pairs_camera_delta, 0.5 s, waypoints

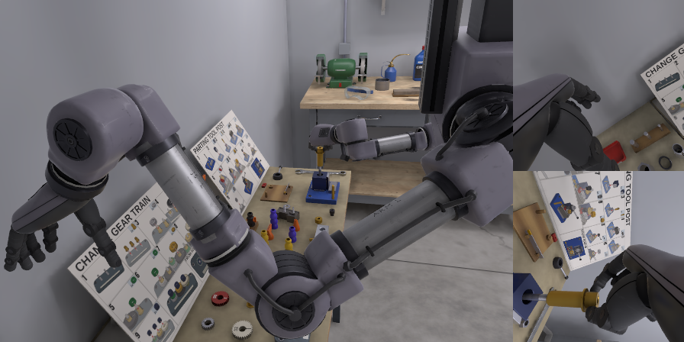R 233 -84 1398, 16 25 95, -96 -20 22, 6, tips 15 32 124, 22 62 125, 5 45 63, -12 43 55, -28 40 51. L -250 116 533, 8 89 45, 96 5 -28, 96, tips 15 12 123, 26 -105 124, 5 -106 125, -16 -106 122, -40 -102 103. Base. Camera 759, -8 -89 -45

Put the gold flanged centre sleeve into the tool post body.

R: position x=-1 y=+3 z=+0 rotation rx=+0.0 ry=+0.1 rz=+0.0 grip=-6 thumb thumb_x=+4 thumb_y=+18 thumb_z=-6 index index_x=-1 index_y=-18 index_z=-7 middle middle_x=+0 middle_y=+0 middle_z=+0 ring ring_x=+0 ring_y=+0 ring_z=+0 little little_x=+0 little_y=+0 little_z=+0 | L: position x=+0 y=+0 z=-1 | base forward=+0 left=+0 turn_left=+0.0
